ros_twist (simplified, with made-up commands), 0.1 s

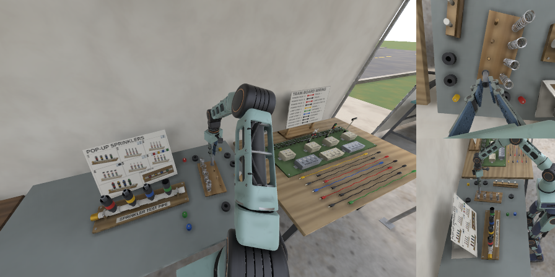R 593 -139 123, 1 1 -100, -36 93 0, 17. Base. Camera 1 106 754, 74 -27 -62, -34 -94 0

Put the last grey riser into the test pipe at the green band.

twist: {linear: {x: 0.000, y: 0.000, z: 0.075}, angular: {x: 0.00, y: 0.00, z: 0.00}}
gripper: {position: 0.012}
cmd_vel: {linear: {x: 0.000, y: 0.000}, angular: {z: 0.00}}
